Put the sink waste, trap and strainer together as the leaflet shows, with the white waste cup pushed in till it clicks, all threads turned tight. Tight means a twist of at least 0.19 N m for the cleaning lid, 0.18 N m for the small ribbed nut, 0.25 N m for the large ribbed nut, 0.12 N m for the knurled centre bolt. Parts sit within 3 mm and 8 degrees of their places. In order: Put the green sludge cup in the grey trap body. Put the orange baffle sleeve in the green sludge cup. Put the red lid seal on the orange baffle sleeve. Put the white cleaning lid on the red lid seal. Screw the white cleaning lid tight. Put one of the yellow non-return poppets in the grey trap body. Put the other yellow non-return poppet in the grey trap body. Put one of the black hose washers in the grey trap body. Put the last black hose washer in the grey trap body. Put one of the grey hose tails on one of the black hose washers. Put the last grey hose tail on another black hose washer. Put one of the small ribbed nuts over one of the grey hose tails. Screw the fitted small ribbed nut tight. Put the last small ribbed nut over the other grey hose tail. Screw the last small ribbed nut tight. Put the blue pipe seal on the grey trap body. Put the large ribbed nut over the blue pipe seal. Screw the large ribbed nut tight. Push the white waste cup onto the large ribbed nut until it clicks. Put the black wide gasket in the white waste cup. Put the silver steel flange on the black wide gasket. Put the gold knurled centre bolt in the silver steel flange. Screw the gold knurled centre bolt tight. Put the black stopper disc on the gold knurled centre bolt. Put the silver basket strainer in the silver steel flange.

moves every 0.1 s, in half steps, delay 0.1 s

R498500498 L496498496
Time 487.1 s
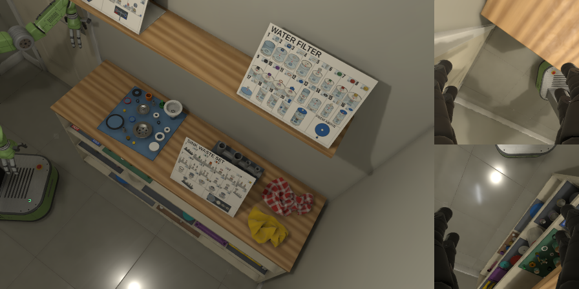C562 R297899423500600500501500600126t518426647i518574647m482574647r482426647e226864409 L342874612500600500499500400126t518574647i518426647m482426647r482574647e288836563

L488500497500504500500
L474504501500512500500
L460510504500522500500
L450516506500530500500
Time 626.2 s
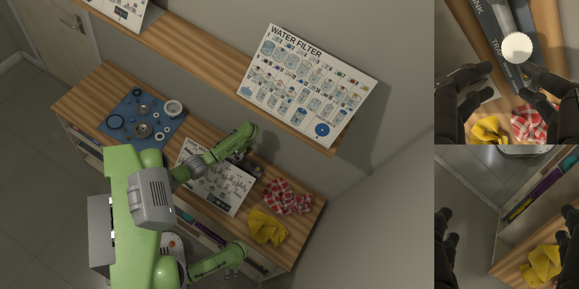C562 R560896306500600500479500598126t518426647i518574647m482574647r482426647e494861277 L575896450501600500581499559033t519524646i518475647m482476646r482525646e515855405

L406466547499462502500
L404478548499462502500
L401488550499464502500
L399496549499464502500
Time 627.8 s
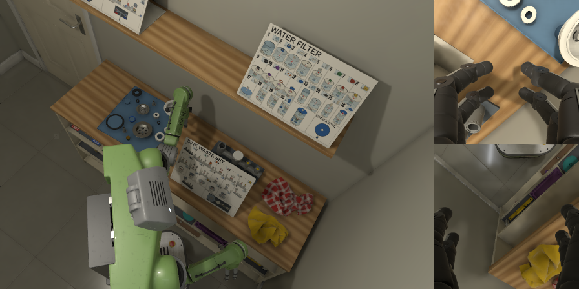C562 R560896306500600500479500598126t518426647i518574647m482574647r482426647e494861277 L493897492500600499485501599033t519524646i518475647m482476646r482525646e481858420

L407532543502464501500
L409534544502464501500
L409538544502464501500
L417550539502464501500
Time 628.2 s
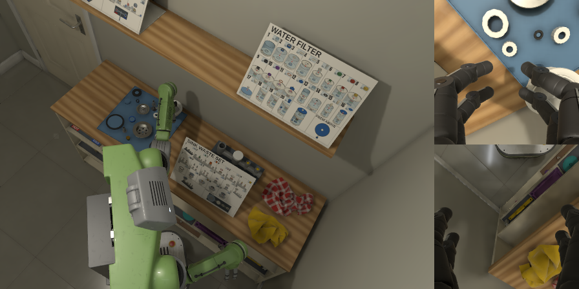C562 R560896306500600500479500598126t518426647i518574647m482574647r482426647e494861277 L474905502501600499459501591033t519524646i518475647m482476646r482525646e473861428

L426562536502464501500
L443574528504466501500
L459578520504468501500
L476572510504472501500
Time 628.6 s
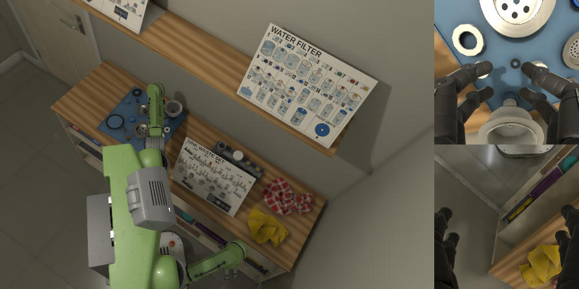C562 R559896306500600500479500598126t518426647i518574647m482574647r482426647e494861277 L461920509501600499437501578033t519524646i518475647m482476646r482525646e468865433

L489560503502476501500
L496544499502482501500
L500528500502490501500
L501514498502494501500
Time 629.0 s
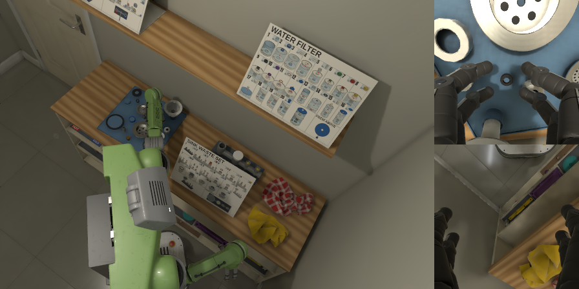C562 R560896306500600500479500598126t518426647i518574647m482574647r482426647e494861277 L459930510500600499427501569033t519524646i518475647m482476646r482525646e467866433

L501504498502498501500
L501498498
hold
hold
hold
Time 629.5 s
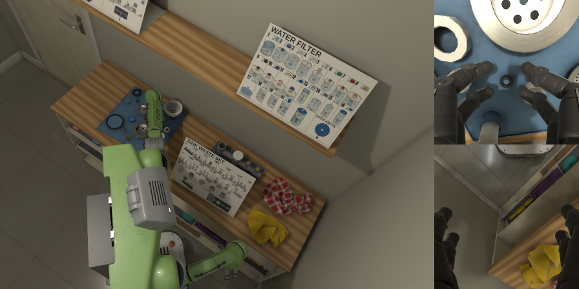C562 R560896306500600500479500598126t518426647i518574647m482574647r482426647e494861277 L459931510500600500427500568033t519524646i518475647m482476646r482525646e467867433

hold
L501498498
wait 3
L499508498t500496500i500505500m500504500r500496500
L499516498
L499520498i500505500r500496500
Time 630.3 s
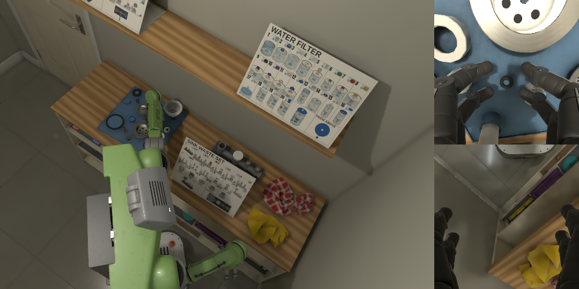C562 R560896306500600500479500598126t518426647i518574647m482574647r482426647e494861277 L459933510500600500427500568027t519522646i518478647m482478646r482522646e467867433

L498518499t500496500i500505500m500504500r500496500
L499512498i500505500m500504500r500496500
L501504498t500496500i500505500r500496500
Lt500496501i500505500m500504501r500496501
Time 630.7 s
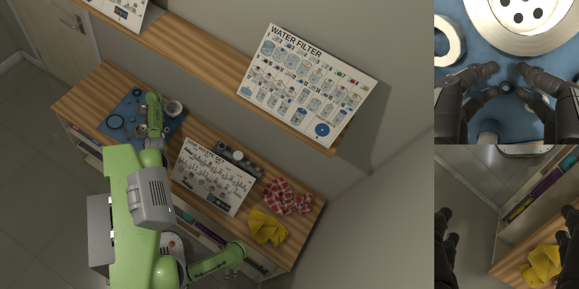C562 R560896306500600500479500598126t518426647i518574647m482574647r482426647e494861277 L459936510500600500427500568018t519518646i518484647m482482646r482518646e467867433

L499498498i500505500m500504501r500496501
Lt500496500i500505500m500504500r500495500
Lt500495500i500505500m500506500r500494500
Lt500495500i500505500m500506500r500494500
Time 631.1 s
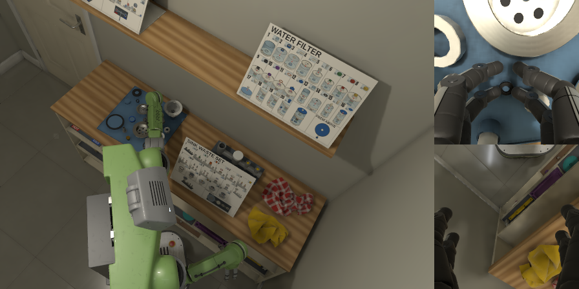C562 R560896306500600500479500598126t518426647i518574647m482574647r482426647e494861277 L459936510500600500427500568007t519513647i518489647m482486647r482514647e467867433

Lt500495500i500505500m500501500r500499500
Lt500495500i500505500m500500499r500500499
Lt500495500
Lt500498499i500504498m500507498r500492498
